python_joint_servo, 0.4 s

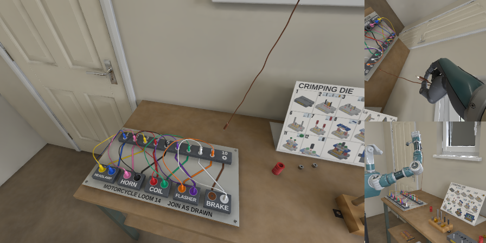R joints 111 34 -48 81 95 -99 -33, 529 -108 1411, 50 -8 -86, 20 98 2, 0, tips 18 35 106, 19 55 107, 7 45 63, -10 43 55, -22 42 51. Torso joints 705. Base. Camera 134 16 1431, 70 18 -69, 24 -97 0
arm.servo_j([1.945, 0.601, -0.834, 1.421, 1.654, -1.722, -0.575])
arm.gripper.move(0.000)
arm.move_thumb(0.018, 0.035, 0.106)
arm.move_index(0.019, 0.055, 0.107)
arm.move_middle(0.007, 0.045, 0.063)
arm.move_ring(-0.010, 0.043, 0.055)
arm.move_little(-0.022, 0.042, 0.051)
torso.move(0.705)
base.move(0.000, 0.000, 0.000)

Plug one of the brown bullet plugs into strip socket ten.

arm.servo_j([1.947, 0.595, -0.836, 1.420, 1.652, -1.722, -0.571])
arm.move_thumb(0.019, 0.039, 0.105)
arm.move_index(0.020, 0.050, 0.103)
arm.move_ring(-0.010, 0.044, 0.055)
base.move(0.000, -0.071, 0.001)
